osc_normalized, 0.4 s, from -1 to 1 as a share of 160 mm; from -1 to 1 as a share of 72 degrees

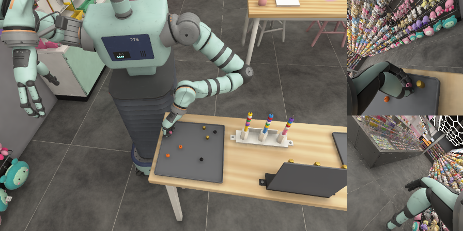R 528 -85 1250, 0 0 -100, 100 0 0, 81, tips 13 -10 103, 18 89 104, 3 90 105. L 342 148 816, 0 0 -100, -72 69 0, 9, tips 13 -27 105, 20 -49 106, 6 -49 106. Base. Camera 866 248 1592, -62 -9 -78, -3 100 -9

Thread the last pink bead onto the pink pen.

[0.000, 0.000, 0.000, 0.000, 0.000, 0.000, -1.00, 0.000, 0.000, 0.000, 0.000, 0.000, 0.000, 0.000, 0.000, 0.000, 0.016, 0.028, 0.099, 0.000, 0.000, 0.000, 0.82, 0.000, 0.000, 0.000, 0.000, 0.000, 0.000, 0.000, 0.000, 0.000, 0.000, 0.000, 0.000]
